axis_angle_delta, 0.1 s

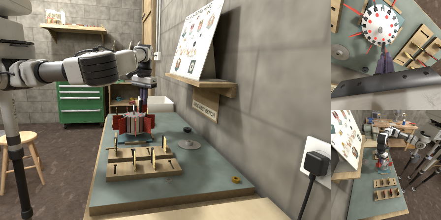R 687 159 188, 0 8 -100, -75 66 6, 2. Base. Camera 632 -762 377, 17 96 -24, 99 -16 3

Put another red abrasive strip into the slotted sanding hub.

position: 0.0 0.2 -0.5; rotation: -0.99 -0.14 0.00 2.5; gripper: 0.0
base: 0.0 0.0 0.0
